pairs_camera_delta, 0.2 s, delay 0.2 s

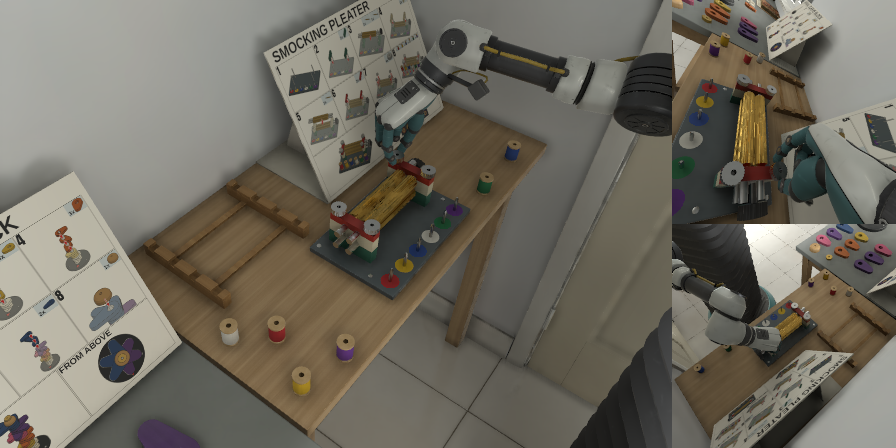R 112 -131 1107, -3 70 71, -92 26 -30, 6, tips 4 31 124, 27 59 126, 7 45 69, -10 42 62, -22 40 55. Base. Camera 789, 3 -70 -71

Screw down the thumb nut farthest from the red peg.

position x=+0 y=+0 z=+1 grip=-6 thumb thumb_x=+15 thumb_y=+13 thumb_z=-5 index index_x=-8 index_y=-12 index_z=-6 middle middle_x=+0 middle_y=+0 middle_z=+0 ring ring_x=+0 ring_y=+0 ring_z=+0 little little_x=+1 little_y=+0 little_z=-1 | base forward=+0 left=+0 turn_left=+0.0
